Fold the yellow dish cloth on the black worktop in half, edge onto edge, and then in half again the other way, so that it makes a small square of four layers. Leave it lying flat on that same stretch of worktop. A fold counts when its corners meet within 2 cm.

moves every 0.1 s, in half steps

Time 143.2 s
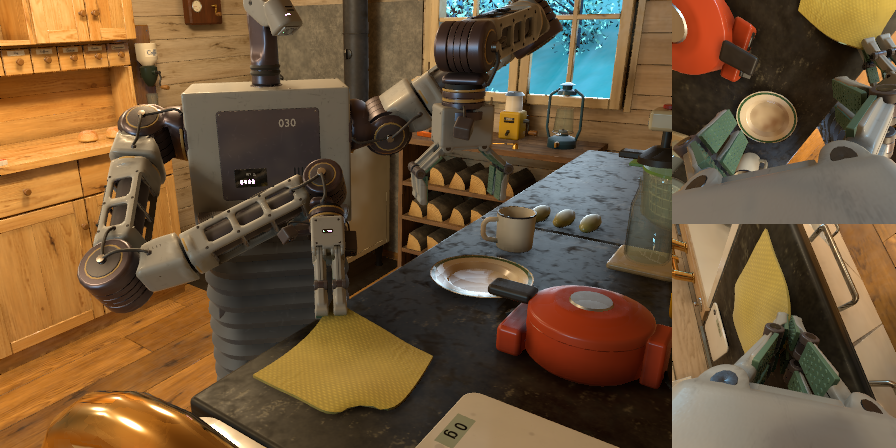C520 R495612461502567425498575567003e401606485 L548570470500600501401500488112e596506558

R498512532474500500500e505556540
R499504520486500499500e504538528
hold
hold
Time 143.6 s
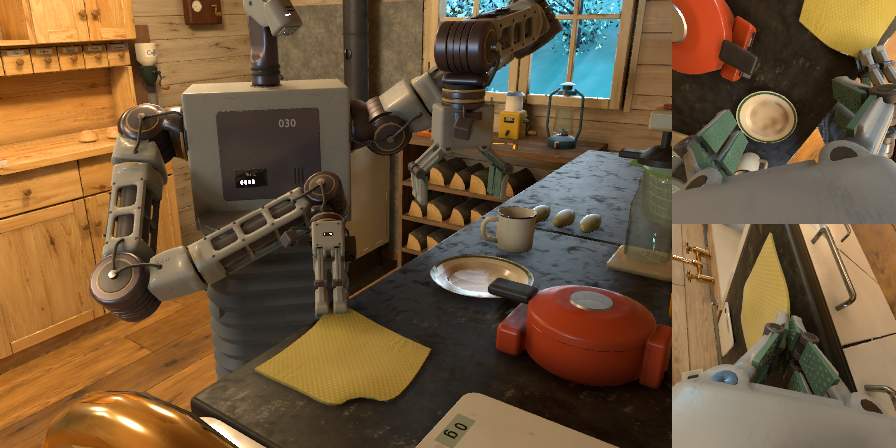C520 R495614465503557418498582557003e402614490 L548570470500600501401500488112e596506558

hold
hold
R499496512494500500500e506532528
R498494524490500499500e514558557
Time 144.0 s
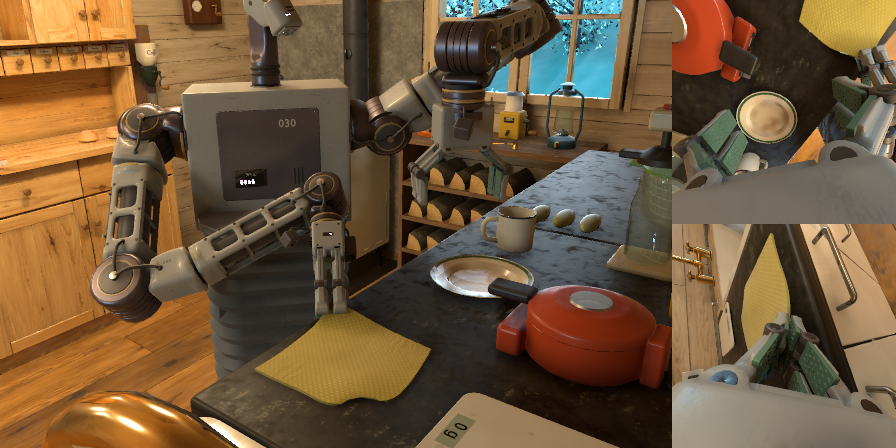C520 R495614466503557418498582557003e402616493 L548570470500600501401500488112e596506558

R498494534488500499500e512552555
R497494536488500499500e511540545
R497496540488500499500e511538545
R497496542490500499500e511534543
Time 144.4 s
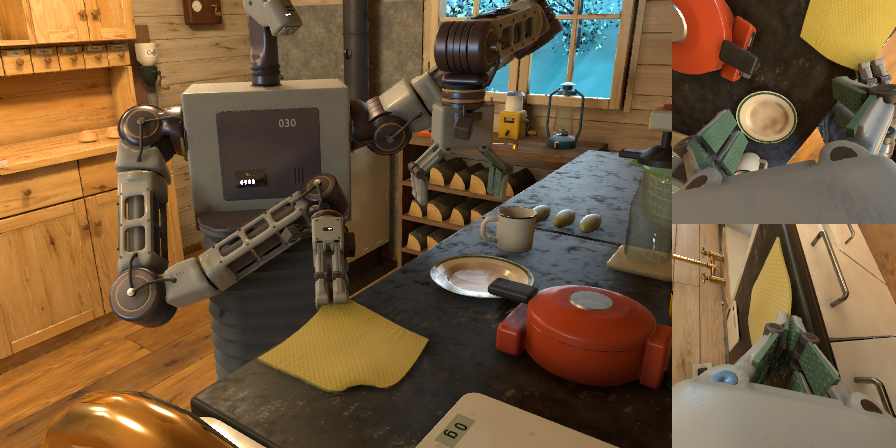C520 R495613473503550413499587550003e405627504 L548570470500600501401500488112e596506558

R499498538490500499500e509528541
R498500530490502499500e505524538
R498502524e504520532
R499502516496500500500e502514524
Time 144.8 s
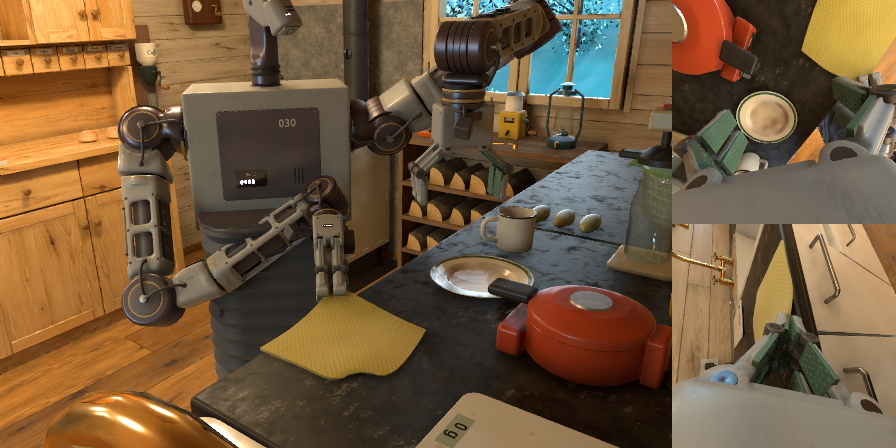C520 R495613480502544410499590544003e406632512 L548570470500600501401500488112e596506558

R497500508
hold
R498496502
hold
R498496502500500500515
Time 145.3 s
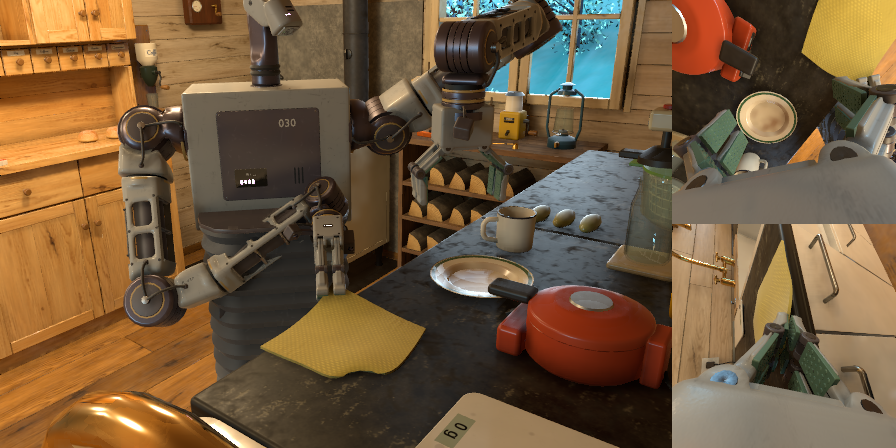C520 R495614481503544410499590544003e406633514 L548570470500600501401500488112e596506558

R498496504500498498500e497506510
R494496506500496496517e490512521
R483496515499490492500e468520532
R474496524497482490500e441524542
